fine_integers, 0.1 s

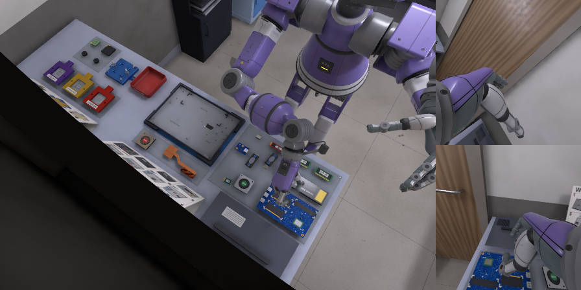R 508 143 160, 11 46 -88, 99 -17 4, 26, tips 16 18 106, 16 75 108, 6 43 74, -10 40 66. L 486 247 576, 79 -56 -24, -56 -82 5, 96, tips 15 12 123, 21 -106 124, 4 -106 125, -13 -107 122. Base. Camera 848 133 1089, -35 -28 -90, -58 81 -3
50814,14305,16028,-21277,-18133,-5741,2593,1614,1827,10618,1628,7512,10799,602,4328,7394,-1005,4010,6610,48640,24663,57641,21189,-6135,16280,9600,1506,1198,12309,2111,-10565,12424,397,-10619,12530,-1255,-10690,12154,0,0,0

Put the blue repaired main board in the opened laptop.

49249,14691,11537,-21038,-19727,-4095,2593,1606,1825,10610,1633,7499,10795,604,4327,7384,-1003,4010,6600,48635,24675,57635,21186,-6135,16276,9600,1504,1197,12309,2111,-10564,12424,397,-10617,12531,-1257,-10692,12153,-28,-2,-2
